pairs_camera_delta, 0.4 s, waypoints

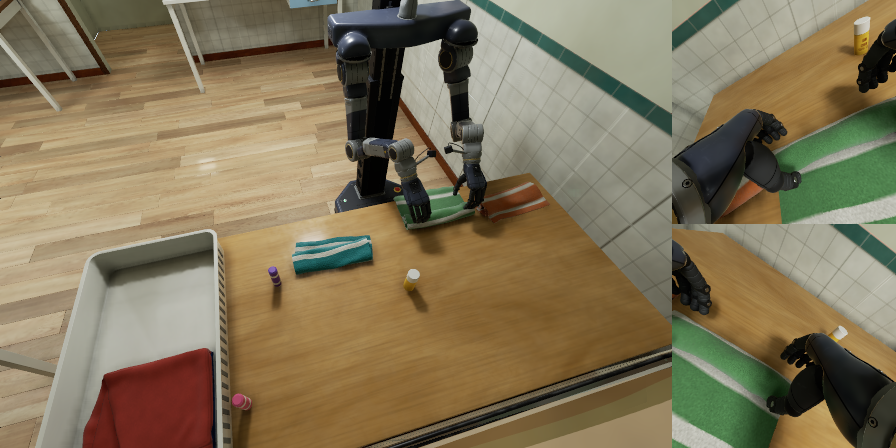R 308 -48 1098, 19 60 78, 31 72 -63, 62, tips 15 8 124, 21 85 126, 4 85 126, -13 86 122, -27 88 109. L 473 -93 1128, -13 68 72, -31 -72 63, 62, tips 15 -8 124, 21 -85 125, 4 -85 125, -12 -86 122, -27 -88 109. Base. Camera 1733, -1 -59 -80

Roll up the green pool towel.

R: position x=-33 y=-81 z=+95 rotation rx=-14.8 ry=+5.9 rz=-0.2 grip=-1 thumb thumb_x=+0 thumb_y=+0 thumb_z=+0 index index_x=+0 index_y=+0 index_z=+0 middle middle_x=+0 middle_y=+0 middle_z=+0 ring ring_x=+0 ring_y=+0 ring_z=+0 little little_x=+0 little_y=-1 little_z=+0 | L: position x=-27 y=-74 z=+90 rotation rx=-14.5 ry=+5.5 rz=-0.2 grip=+1 thumb thumb_x=+0 thumb_y=+1 thumb_z=+0 index index_x=+0 index_y=-1 index_z=+0 middle middle_x=+0 middle_y=+1 middle_z=+0 little little_x=+0 little_y=+0 little_z=+0 | base forward=+0 left=+0 turn_left=+0.0
